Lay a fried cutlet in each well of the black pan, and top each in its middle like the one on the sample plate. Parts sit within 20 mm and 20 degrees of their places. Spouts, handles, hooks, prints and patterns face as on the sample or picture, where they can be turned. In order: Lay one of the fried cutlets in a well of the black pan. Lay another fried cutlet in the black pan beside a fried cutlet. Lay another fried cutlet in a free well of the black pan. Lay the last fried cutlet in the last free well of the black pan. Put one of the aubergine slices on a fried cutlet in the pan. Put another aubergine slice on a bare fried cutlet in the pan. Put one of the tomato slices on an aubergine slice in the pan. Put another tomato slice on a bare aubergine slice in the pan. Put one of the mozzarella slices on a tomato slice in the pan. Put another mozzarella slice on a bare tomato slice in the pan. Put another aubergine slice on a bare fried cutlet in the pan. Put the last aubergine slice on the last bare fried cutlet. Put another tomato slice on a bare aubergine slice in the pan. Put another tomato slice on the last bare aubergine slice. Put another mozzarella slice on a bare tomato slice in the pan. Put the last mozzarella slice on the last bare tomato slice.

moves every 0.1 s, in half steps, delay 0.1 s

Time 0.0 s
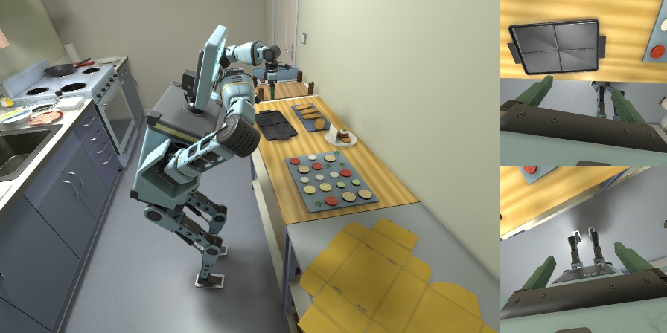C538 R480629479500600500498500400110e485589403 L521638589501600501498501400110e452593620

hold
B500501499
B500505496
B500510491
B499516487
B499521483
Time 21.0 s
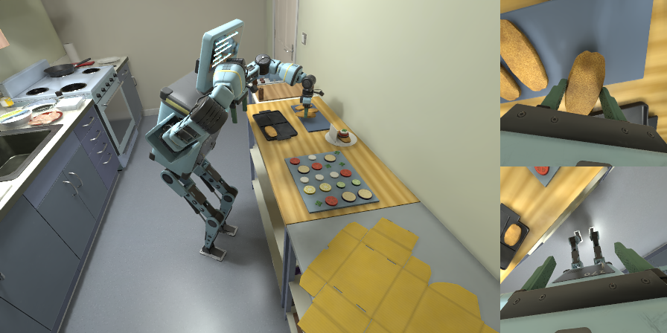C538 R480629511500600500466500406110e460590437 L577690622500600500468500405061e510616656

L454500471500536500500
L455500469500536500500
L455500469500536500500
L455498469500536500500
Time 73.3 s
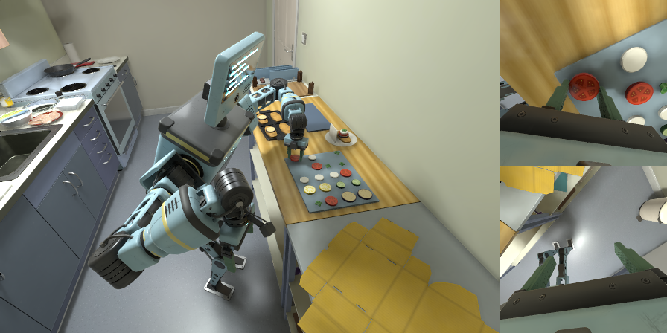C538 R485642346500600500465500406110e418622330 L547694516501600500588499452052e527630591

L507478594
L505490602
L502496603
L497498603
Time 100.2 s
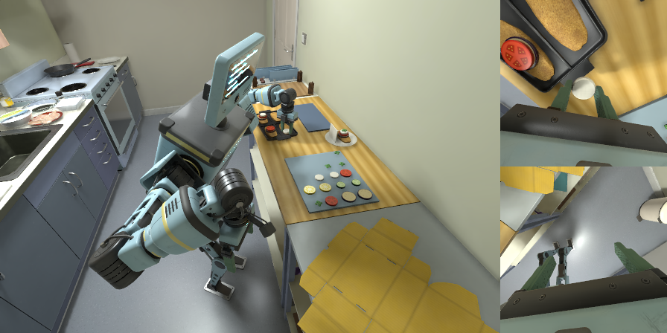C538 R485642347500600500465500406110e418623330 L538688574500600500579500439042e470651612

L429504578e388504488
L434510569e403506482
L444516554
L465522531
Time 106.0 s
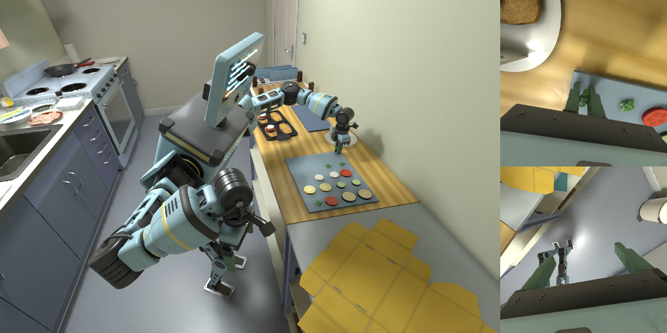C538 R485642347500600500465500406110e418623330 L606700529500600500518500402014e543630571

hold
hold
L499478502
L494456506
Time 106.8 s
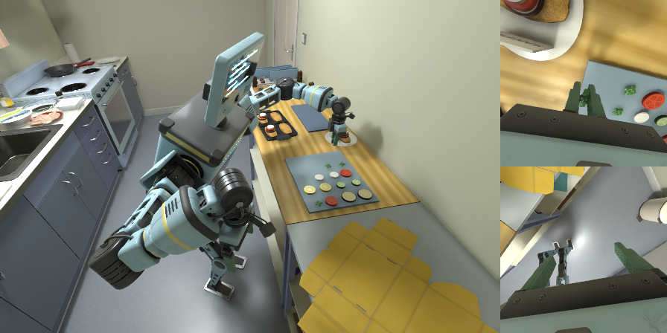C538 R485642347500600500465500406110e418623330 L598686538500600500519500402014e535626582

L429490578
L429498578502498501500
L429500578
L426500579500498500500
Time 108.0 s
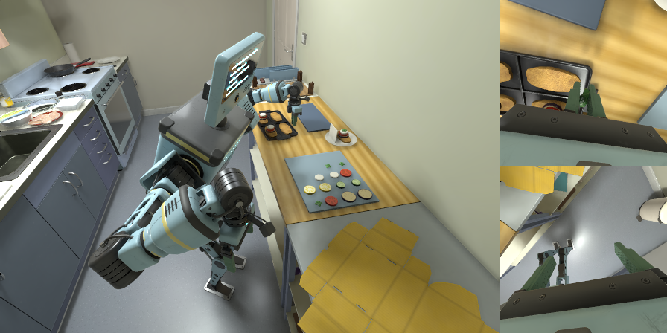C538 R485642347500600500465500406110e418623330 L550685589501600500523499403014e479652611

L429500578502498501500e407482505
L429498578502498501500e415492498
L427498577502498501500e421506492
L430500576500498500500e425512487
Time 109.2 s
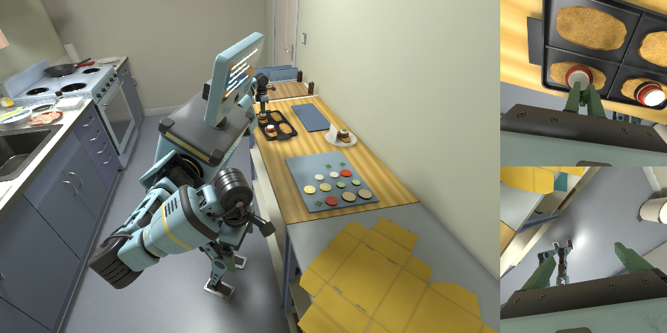C538 R485642347500600500465500406110e418622330 L508689634501600500527499404014e439654605

L498516504
hold
hold
hold
L500500500500500500520
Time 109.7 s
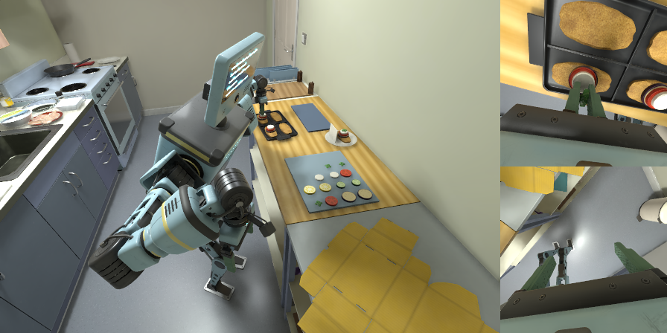C538 R485642347500600500465500406110e418622330 L507691634500600500527500404014e439654604

hold
L500498500
hold
hold
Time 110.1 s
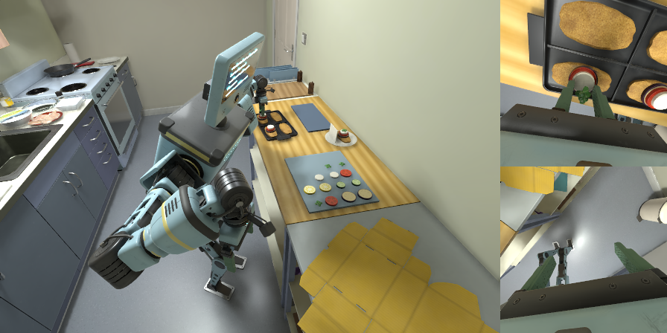C538 R485642347500600500465500406110e418622330 L507690634500600500527500404034e439654604

L500498500
L504488497
L507472490
L520468470500502500500
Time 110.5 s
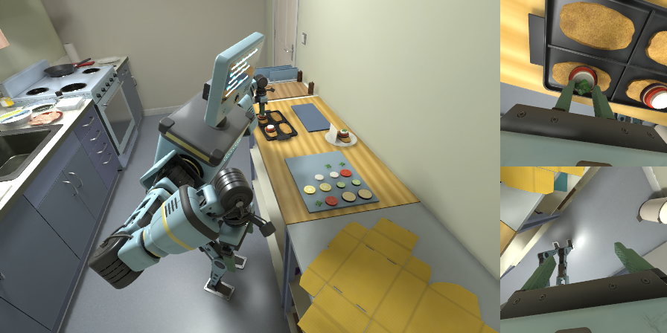C538 R485642347500600500465500406110e418622330 L508688634500600500527500404034e440653605

L542476443500506500500e518476512
L560486421500508500500e529468518
L565494412499506502500e541478517
L566498410500506500500e551490518
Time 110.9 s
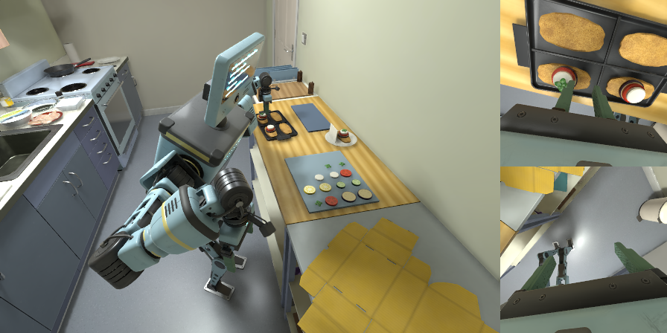C538 R485642347500600500465500406110e418622330 L518684621500600500523500403034e446648608

L565500412500506500500e559494518
L564500414498508499500
L564502414498508499500
L565502412500506500500
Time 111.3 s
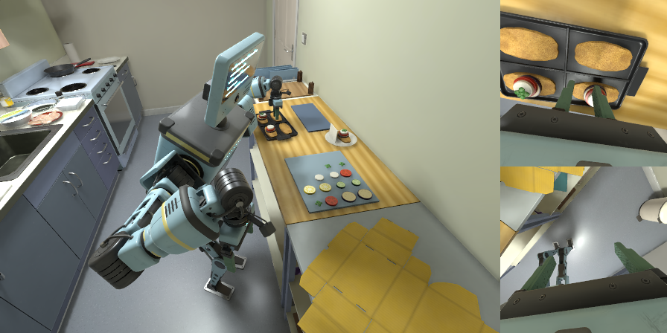C538 R485642347500600500465500406110e418623330 L532684601500600500518500402034e460647611

L565500412500506500500
L565500412498506499500
L567500413498508499500
L567500413500508500500
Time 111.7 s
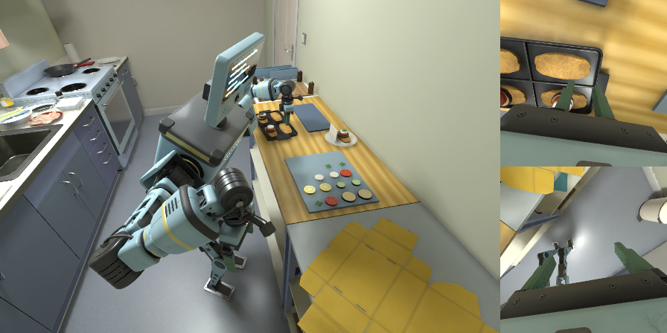C538 R485642347500600500465500406110e418623330 L547684582500600500513500401034e480644612

L565500412500506500500
L565500412498506499500
L565500412498506499500
L565500412500506500500
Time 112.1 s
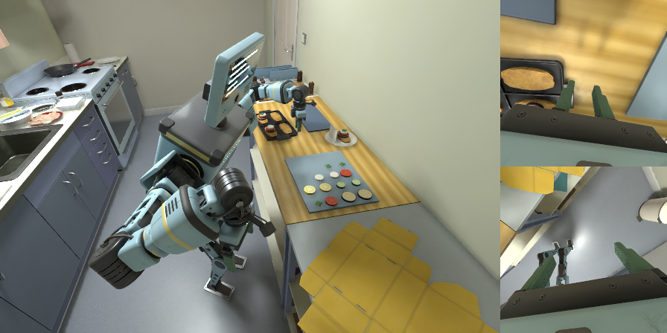C538 R485642347500600500465500406110e418623330 L561684562500600500508500400034e503639607

L565500412500508500500
L565500412498508499500
L565500412498506499500
L565500412500506500500
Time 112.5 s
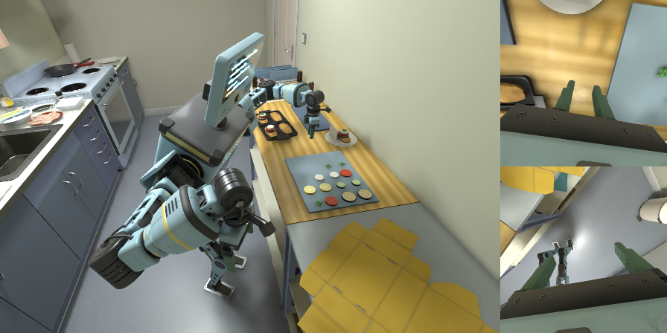C538 R485642347500600500465500406110e418623330 L575684543500600500503500400034e523634595

L565500412500508500500
L565502412500508500500
L565502412498506499500
L564506414499506497500
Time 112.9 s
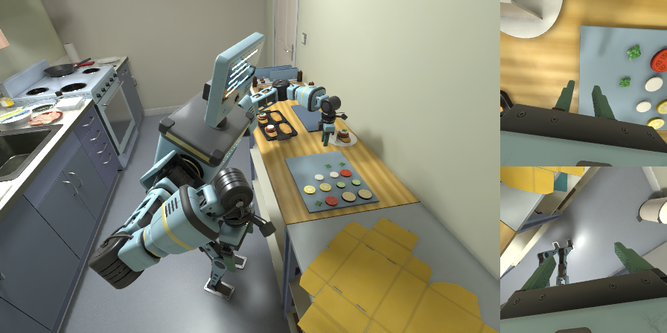C538 R485642347500600500465500406110e418623330 L590684523499600501498501400034e539629577

L563516416499506497500
L555532427500506500500
L543546446500506500500
L526548468
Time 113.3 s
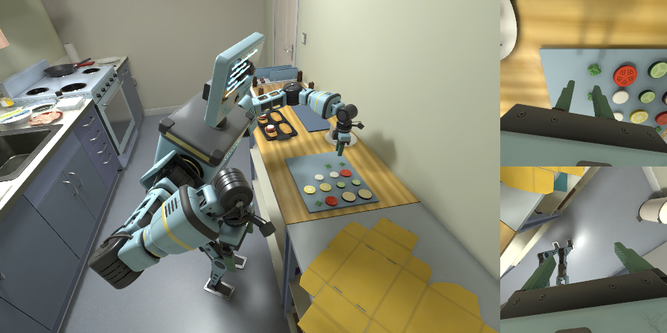C538 R485642347500600500465500406110e418623330 L603689506499600501493501400034e549630559

L511540488498502499500
L502526496
L499512502
hold
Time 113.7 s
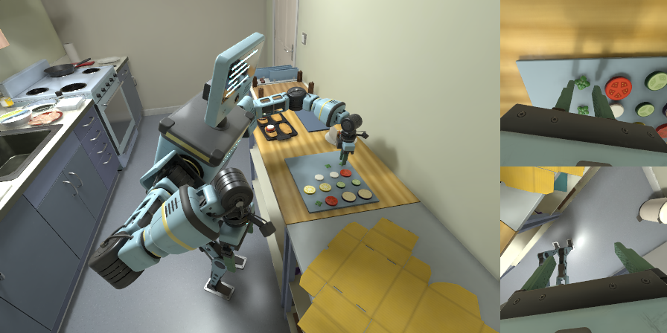C538 R485642347500600500465500406110e418623330 L605696503500600500492500400034e550632556

hold
hold
L501504503501502498507
L503508504
L503516504
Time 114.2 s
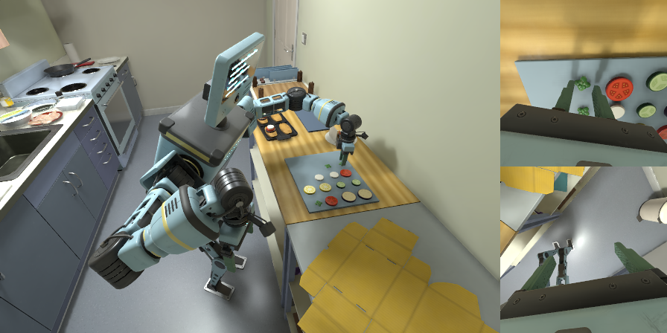C538 R485642347500600500465500406110e418623330 L605697504501600500491500400041e550632557

L502520501
L500516500
L498510499e503494495
L498506499
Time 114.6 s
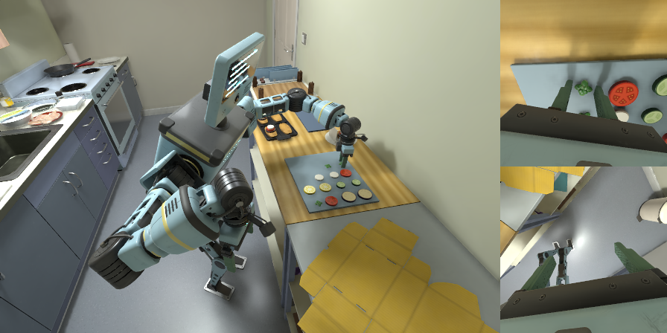C538 R485642347500600500465500406110e418622330 L605700504501600500491500400041e550633556

hold
hold
hold
L500500500499500502473
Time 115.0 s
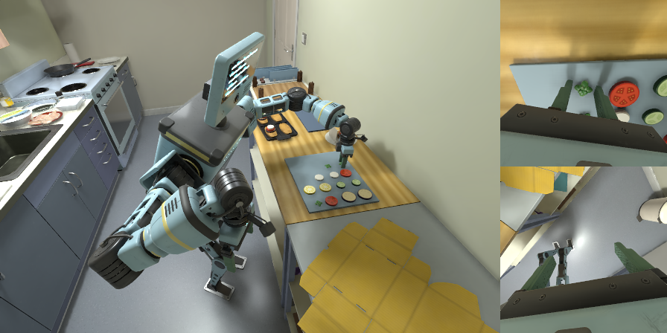C538 R485642347500600500465500406110e418622330 L605700504501600501491501400041e550632556

L500498500
hold
hold
hold
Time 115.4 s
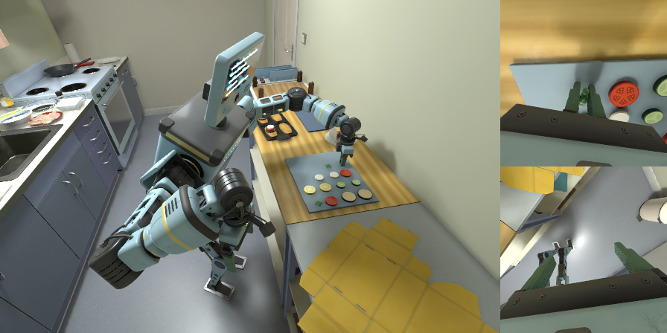C538 R485642347500600500465500406110e418622330 L605700504500600500491500400014e550632556

hold
hold
hold
hold
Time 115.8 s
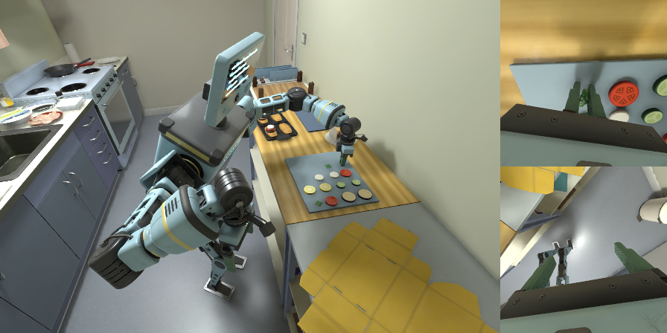C538 R485642347500600500465500406110e418622330 L605700504500600500491500400014e550632556

hold
hold
L499478502
L494454506500498500500
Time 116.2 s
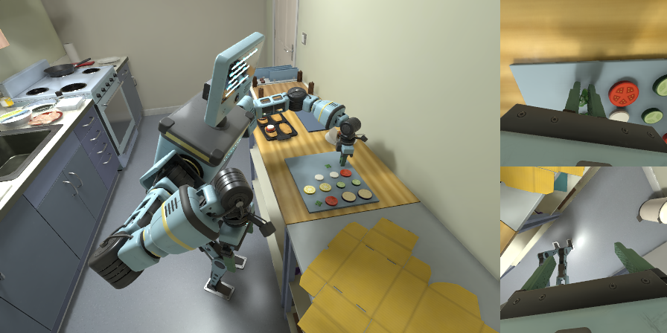C538 R485642347500600500465500406110e418622330 L605698504500600500491500400014e550631556

L478440524500494500500
L458440545500492500500
L442456567500492500500
L432476577500492500500
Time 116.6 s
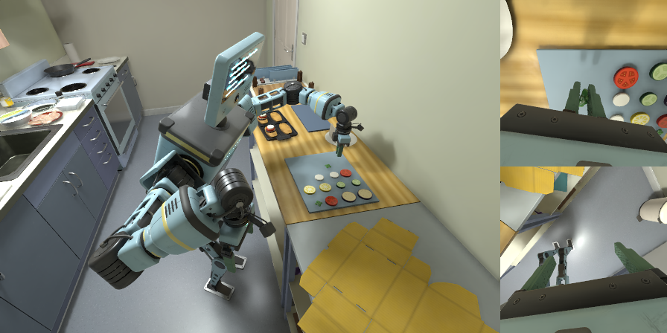C538 R485642347500600500465500406110e418622330 L597686513501600500496500400014e544626569

L428492580502492501500e440508592
L426498579502492501500e436518586
L426500579502492501500e432526581
L426500580499490502500e423526577
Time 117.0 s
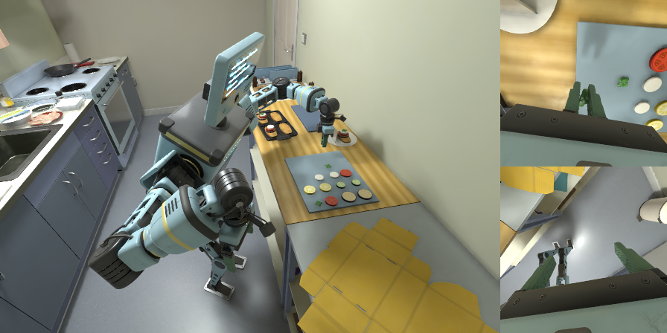C538 R485642347500600500465500406110e418622330 L581685530501600500502500400014e530629588

L426500580499490502500e419528572
L426500579502492501500
L427500577502492501500
L425502578499492502500
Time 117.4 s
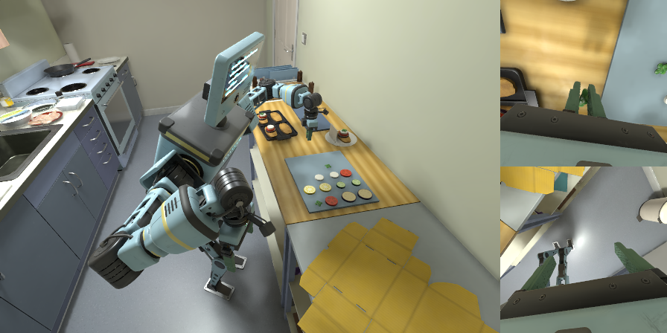C538 R485642347500600500465500406110e418622330 L565685548501600500509500400014e511636603

L425500578499492502500
L425500578502492501500
L425500578502492501500
L425500578502490501500e391544517
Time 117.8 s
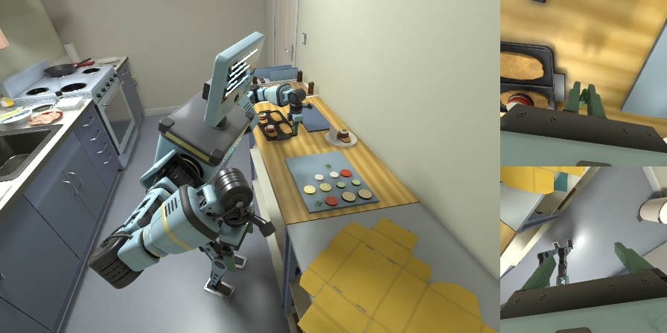C538 R485642347500600500465500406110e418622330 L548685565501600500515500401014e488648610

L426500576502490501500e393524509
L424500575500492500500e388506502
L425502573500492500500e385498495
L426504572502492501500e391504487
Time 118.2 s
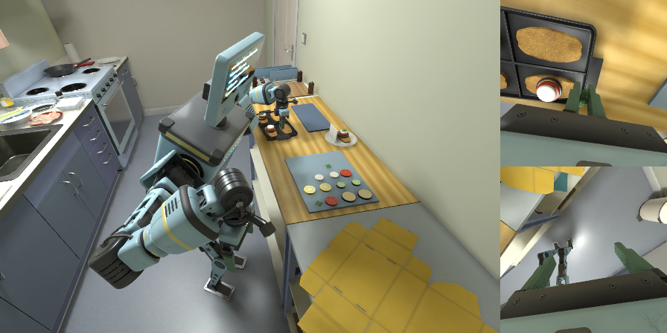C538 R485642347500600500465500406110e418622330 L531686581501600500522499402014e463651611

L435510563501492503500e412512483
L448514551499494502500e433514480
L470520531500496500500e456508485
L489524512
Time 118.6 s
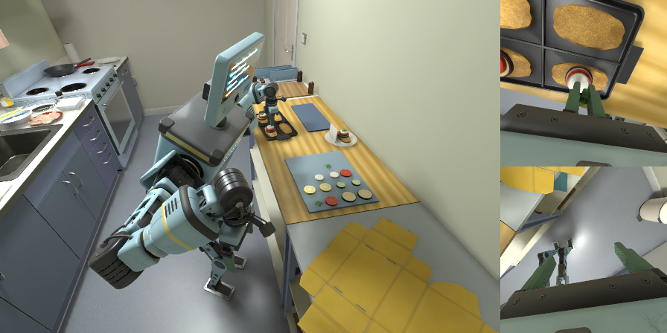C538 R485642347500600500465500406110e418622330 L520689592500600500527499404014e447654607

L499516502
hold
L500500500
hold
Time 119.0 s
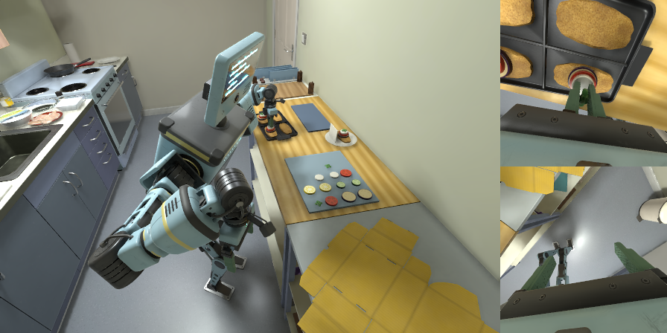C538 R485642347500600500465500406110e418622330 L519691593500600500527500404014e446654607

hold
L501500498500500500520
hold
L500498500
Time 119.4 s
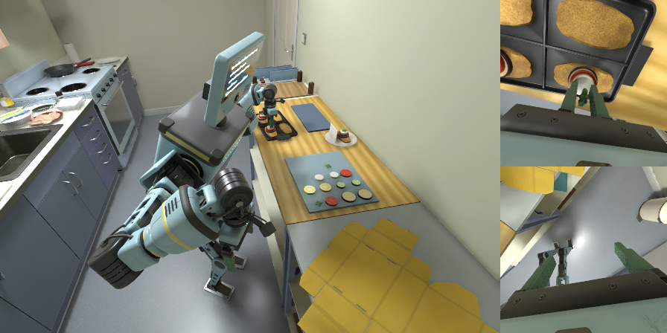C538 R485642347500600500465500406110e418622330 L519691593500600500527500404034e446654607

hold
hold
hold
L502496501
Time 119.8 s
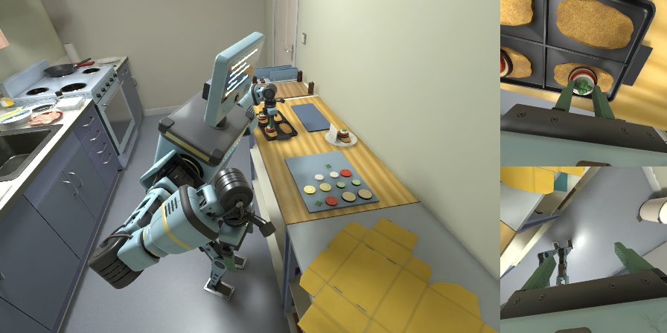C538 R485642347500600500465500406110e418622330 L519690593500600500527500404034e446654607

L502488501
L500478500
L498464499e506474506
L498450499e504460509
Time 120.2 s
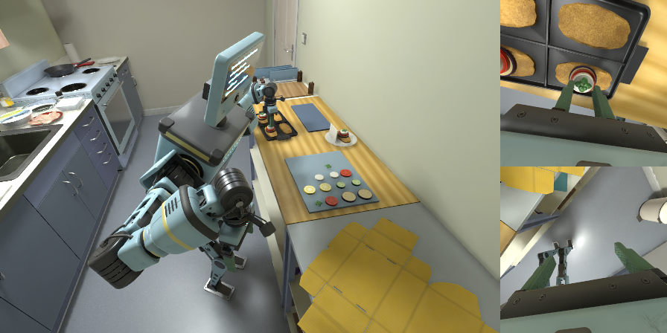C538 R485642347500600500465500406110e418622330 L519685593500600500527500404034e447652608

L500450500
L500460500
L500476500
hold
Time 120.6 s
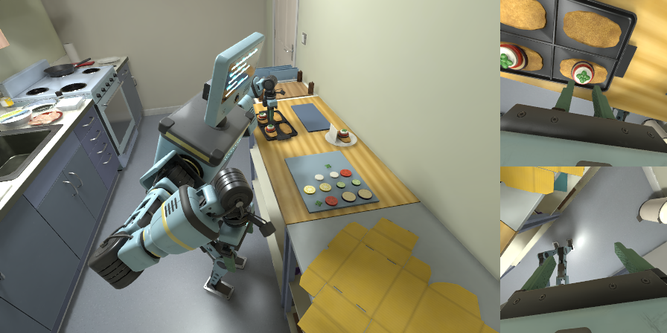C538 R485642347500600500465500406110e418622330 L519677593500600500527500404034e448648609

hold
hold
B504497495
B511489483
